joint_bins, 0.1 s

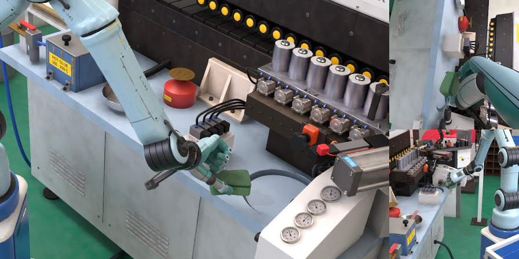R joints 16 3 34 111 -88 -50 -22, 842 5 744, 74 4 -67, -5 100 0, 26, tips 17 25 149, 18 87 150, 8 51 86, -12 48 77, -26 47 70. Camera 651 -1227 1686, 7 84 -54, 99 -2 10

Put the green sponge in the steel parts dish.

127 122 129 134 130 129 127 24 128 128 128 128 128 128 128 128 128 128 128 128 128 128 128
